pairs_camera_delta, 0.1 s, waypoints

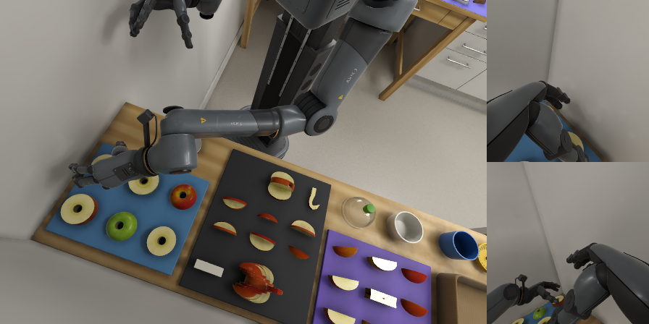R -184 -298 540, -2 100 -1, -80 -2 -60, 96, tips 17 -13 122, 29 106 123, 6 107 125, -18 107 121. L -338 -10 544, -69 -24 69, 66 -60 46, 90, tips 17 6 123, 28 -100 125, 6 -101 125, -13 -41 67. Base. Camera 660, 15 -37 -92

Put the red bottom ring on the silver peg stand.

R: position x=-1 y=+0 z=+0 rotation rx=-0.1 ry=-0.2 rz=+0.4 | L: position x=-5 y=+14 z=+35 rotation rx=+0.0 ry=+0.0 rz=-0.3 grip=-7 thumb thumb_x=+0 thumb_y=-7 thumb_z=+1 index index_x=+0 index_y=+3 index_z=+0 middle middle_x=+0 middle_y=+3 middle_z=+0 ring ring_x=+0 ring_y=+0 ring_z=+0 | base forward=+0 left=+0 turn_left=+0.0
